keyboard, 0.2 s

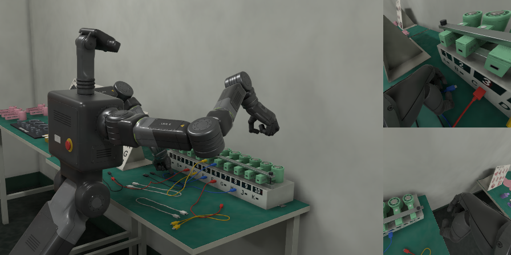R 256 454 1691, -5 96 29, 98 11 -18, 11, tips 17 29 106, 18 66 107, 6 43 74, -10 41 66, -22 39 60. L -85 767 2163, 39 91 12, 31 0 -95, 11, tips 17 -29 107, 17 -66 108, 6 -43 74, -10 -41 66, -21 -39 59. Base. Camera 776, 0 25 97, 100 -1 0

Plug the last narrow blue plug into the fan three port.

L> d1 f9
